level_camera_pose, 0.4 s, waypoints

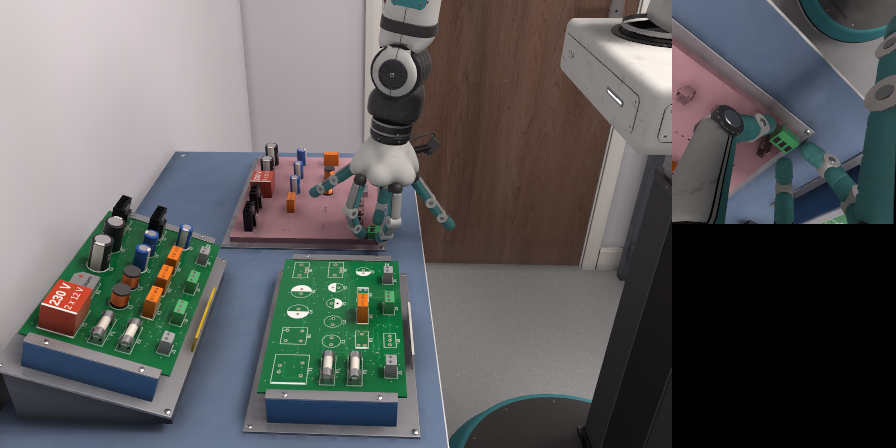R 56 496 837, -12 99 0, -27 -3 -96, 36, tips 0 -26 147, 112 -36 130, 15 21 146, -16 21 146, -112 -37 130. Base. Camera 516, -1 51 86, 100 1 0
R514624459488599500473497404036t500500500i500500500m500500500r500500500l500500500 B500500500

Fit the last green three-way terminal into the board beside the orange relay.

R513625459484599502459496409036i502499498l499500499
